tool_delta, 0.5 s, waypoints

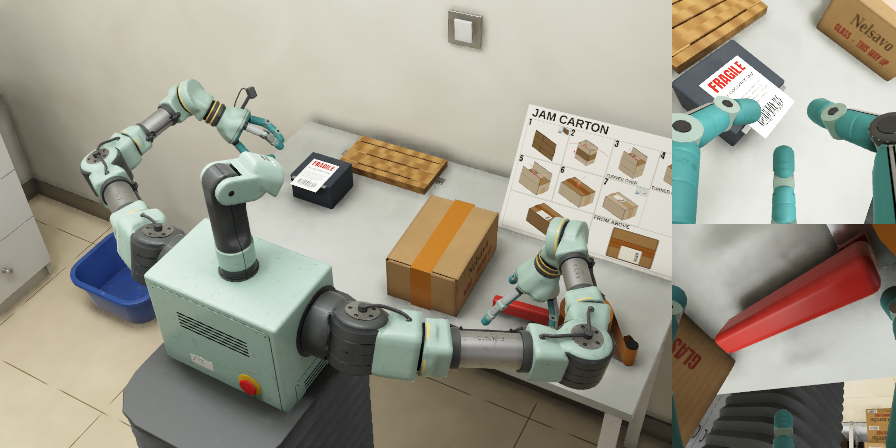R 286 1328 1226, -31 94 13, -6 12 -99, 142, tips 0 -82 147, 70 41 147, -70 40 147. L -233 1195 1677, 82 56 -13, 34 -65 -68, 40, tips 0 28 147, 24 -14 147, -24 -14 147. Base. Camera 1380, -5 65 75, 100 7 0

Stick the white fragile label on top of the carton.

R473491422500500500470t500518500i484490500m517491500 L452448549493526513484t500495500i496503500m504503500 B500500500
